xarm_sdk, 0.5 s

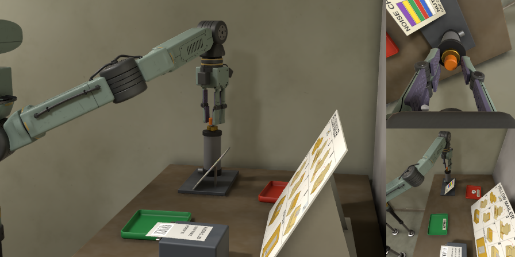R 665 438 1006, 1 0 -100, -92 39 -1, 34. Base. Camera 1170 -1225 1313, -32 93 -19, 95 32 0
arm.set_servo_cartesian([665.1, 438.3, 1005.8, -179.5, 0.3, -113.2])
arm.set_gripper_position(242)
base.move(0.0, 0.0, 0.0)

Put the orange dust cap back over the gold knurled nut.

arm.set_servo_cartesian([661.4, 435.1, 1033.2, -179.9, -0.1, -113.2])
